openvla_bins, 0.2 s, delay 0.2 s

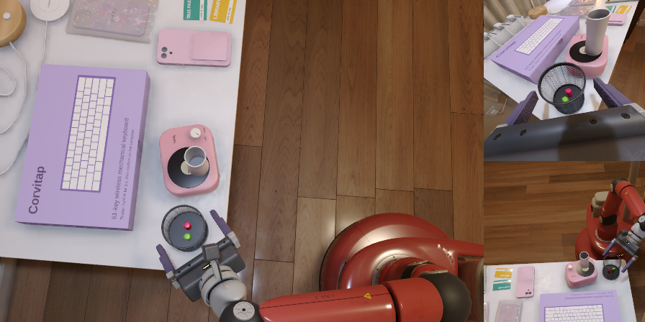R -99 138 909, -45 -53 72, 83 -53 14, 107. Camera 996, 1 -24 -97

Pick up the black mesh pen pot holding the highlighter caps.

126 126 133 128 128 128 223
